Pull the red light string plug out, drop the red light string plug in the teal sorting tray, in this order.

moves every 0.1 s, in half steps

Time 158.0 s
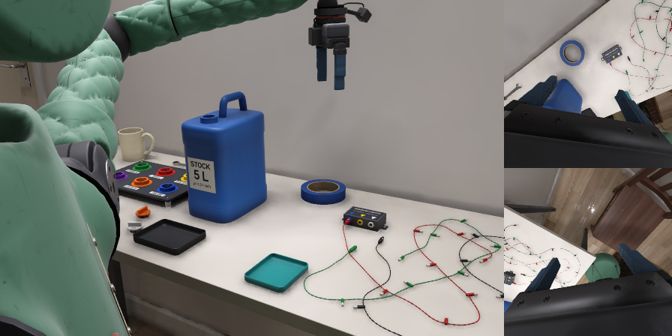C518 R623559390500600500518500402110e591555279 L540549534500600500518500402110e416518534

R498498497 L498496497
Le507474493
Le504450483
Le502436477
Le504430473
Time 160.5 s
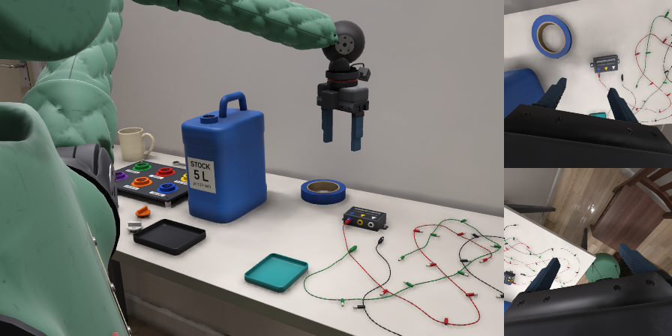C518 R623559390500600500518500402110e591555279 L545582519500600500559500419077e424484519

L509580459500468500493
L510578460501470497500e566502503
L508574461501470497496e567500500
L507560467500474500500e562504501
L504548473500480500500e554510503
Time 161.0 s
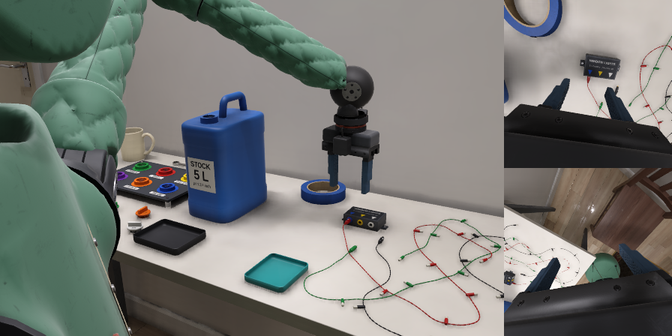C518 R623559389500600500518500402110e591555279 L548603509499600500578501438066e437482518

L504532483499486498500e541510505
L501520487499492498500
L499510491500496500500
L500502496502498499500
hold
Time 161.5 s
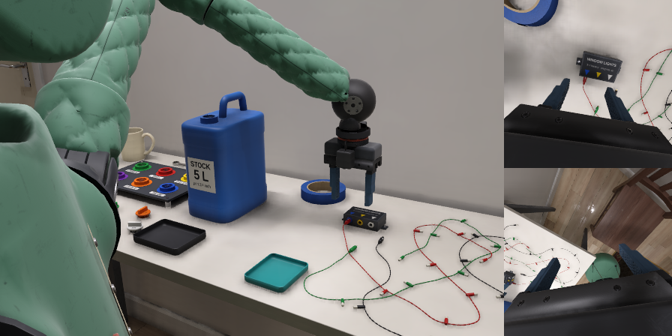C518 R623558390500600500518500402110e591555279 L548607507500600500582500443066e442482518

hold
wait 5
L495494496
hold
hold
L499494498
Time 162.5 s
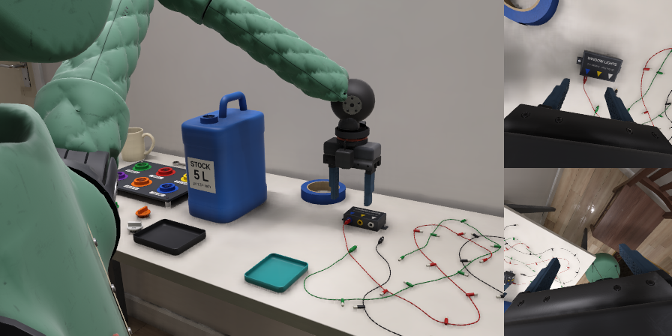C518 R623558390500600500518500402110e591555279 L548607507500600501582500443066e442482518

hold
L498496497500500500478
L492508495
L487524494498498501470
L487534494
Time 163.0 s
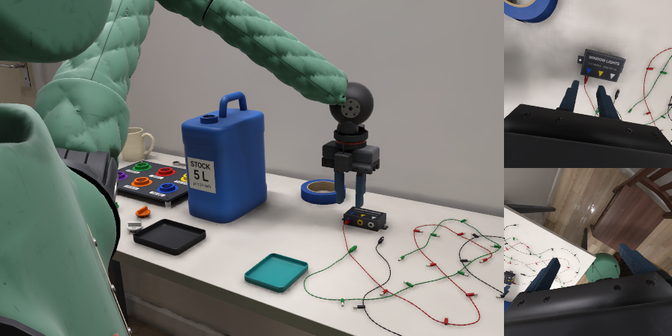C518 R623558389500600500518500402110e591555279 L547610506500600500582500443030e442483518

L491536496
L493532497
L497528495500500500496
L498520497e532514506
L499514498
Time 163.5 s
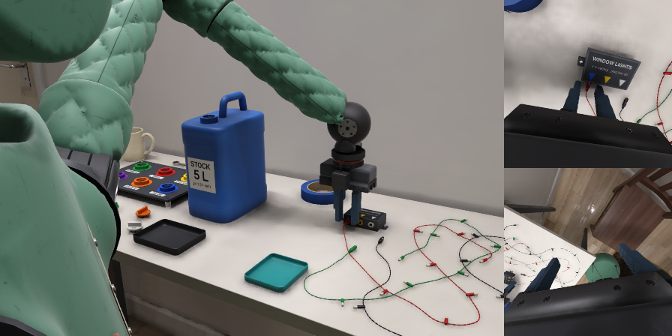C518 R623559390500600500518500402110e591555279 L546619506499600500583500444026e446486520

L499508498
hold
hold
L496496498500500500474
hold
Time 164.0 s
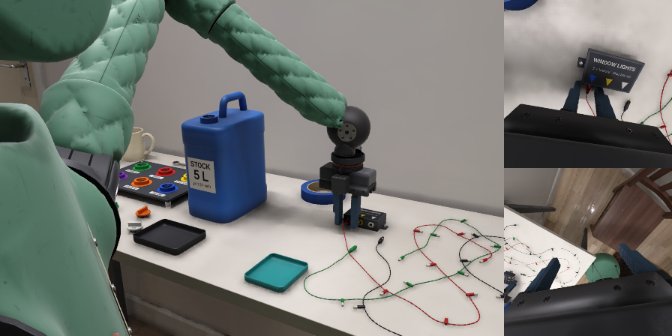C518 R623558390500600500518500402110e591555279 L546621506499600499583500444016e447487520

L499496498
hold
hold
hold
L495496492
L489496483
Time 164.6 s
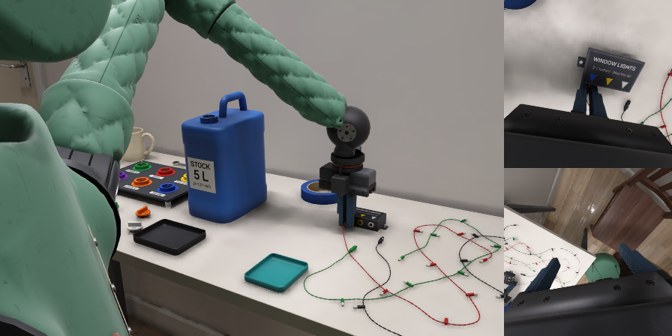C518 R623559390500600500518500402110e591555279 L545621506500600500583500444007e447486520

L483496477
L482494476
L484488479
L484484479
L486476478
